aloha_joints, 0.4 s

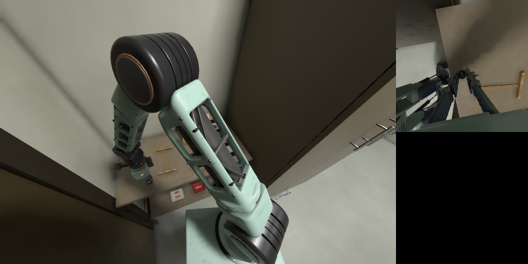R joints -45 36 12 116 -14 30 -45, 274 355 69, 0 0 -100, 93 38 -1, 22. Torso joints 371. Base. Camera -2 130 725, 66 -4 -75, -6 -100 0
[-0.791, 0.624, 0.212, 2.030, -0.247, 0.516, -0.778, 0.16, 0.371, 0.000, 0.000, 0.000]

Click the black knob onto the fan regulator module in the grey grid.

[-0.628, 0.486, 0.176, 2.169, -0.158, 0.511, -0.744, 0.00, 0.371, 0.000, 0.000, 0.000]
